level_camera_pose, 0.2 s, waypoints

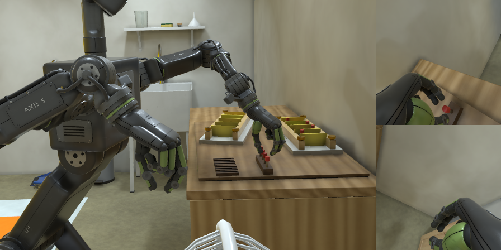R -55 260 731, 0 100 0, 98 0 -19, 14, tips 15 32 124, 24 61 126, 7 62 125, -10 40 66, -21 39 60. L 234 361 1292, 0 100 0, -86 0 50, 24, tips 15 -27 124, 23 -66 125, 6 -67 125, -10 -40 66, -21 -40 59. Base. Camera 445, -1 21 98, 100 3 0
R486565433500600500598500481014t500500500i500500500m500500500r500500500l500500500 L558590573500600500414500550024t500500500i500500500m500500500r500500500l500500500 B500500500

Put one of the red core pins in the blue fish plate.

Ri501500500r500500499 L558594573500600500414500550023t500498500i500502500m500503500
